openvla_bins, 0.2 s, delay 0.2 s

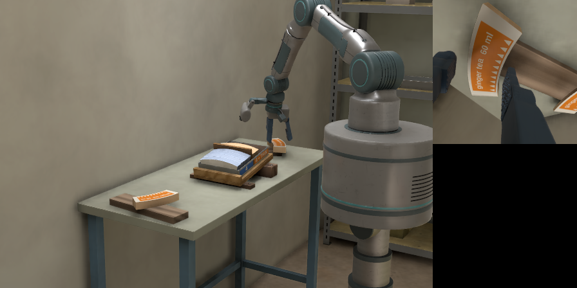R 224 -21 2655, -4 87 49, -99 2 -11, 66. Camera 704, 1 -97 -25

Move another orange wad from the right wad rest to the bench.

129 130 129 128 128 128 188
